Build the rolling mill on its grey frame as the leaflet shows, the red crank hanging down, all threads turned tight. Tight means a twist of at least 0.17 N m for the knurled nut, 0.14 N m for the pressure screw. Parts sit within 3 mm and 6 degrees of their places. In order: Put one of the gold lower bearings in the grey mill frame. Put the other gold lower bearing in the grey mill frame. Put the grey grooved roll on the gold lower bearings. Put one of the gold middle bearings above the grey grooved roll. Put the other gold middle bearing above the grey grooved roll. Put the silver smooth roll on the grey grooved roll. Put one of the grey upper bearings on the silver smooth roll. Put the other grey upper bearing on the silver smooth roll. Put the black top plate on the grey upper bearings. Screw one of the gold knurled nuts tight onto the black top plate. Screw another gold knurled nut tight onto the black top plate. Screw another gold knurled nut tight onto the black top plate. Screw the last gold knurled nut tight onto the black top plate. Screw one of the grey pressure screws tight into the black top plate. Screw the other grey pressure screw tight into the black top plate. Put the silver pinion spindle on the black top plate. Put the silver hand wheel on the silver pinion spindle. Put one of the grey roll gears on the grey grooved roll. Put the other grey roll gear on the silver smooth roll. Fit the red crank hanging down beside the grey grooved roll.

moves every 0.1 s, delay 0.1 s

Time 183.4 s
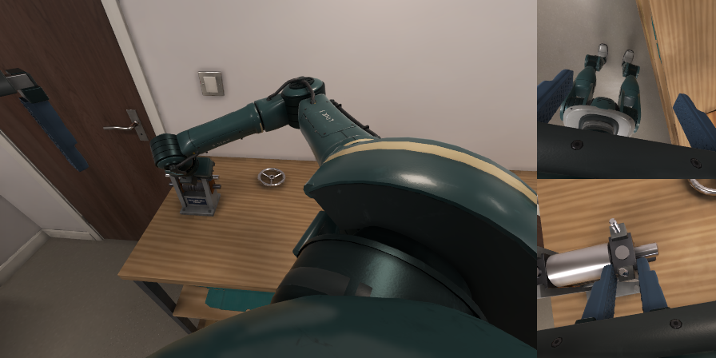C541 R446605375504582557600500492024e515540359 L434534286500600500558500581110e405491219 E446541

hold
hold
hold
R500500500499500499510
hold
R500500500500500500500
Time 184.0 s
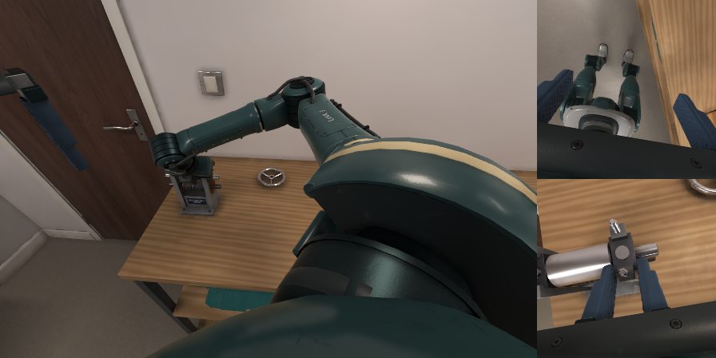C541 R446605375505582557600499492033e514540360 L434534286500600500558500581110e405491219 E446541

hold
hold
R501497500
R501493500
R500486500
R499481500
